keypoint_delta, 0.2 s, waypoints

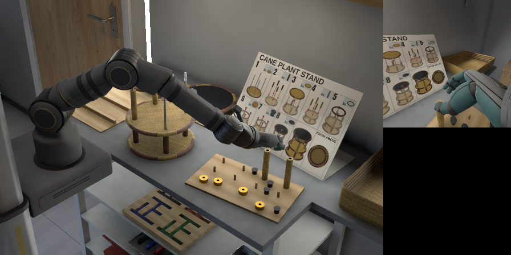R 236 854 1260, 15 71 69, 98 0 -22, 32, tips 13 17 105, 18 62 106, 3 62 106. Base. Camera 1005, 0 53 84, 100 -1 0

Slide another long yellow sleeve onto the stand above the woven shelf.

R501513509t500500500 B500500500
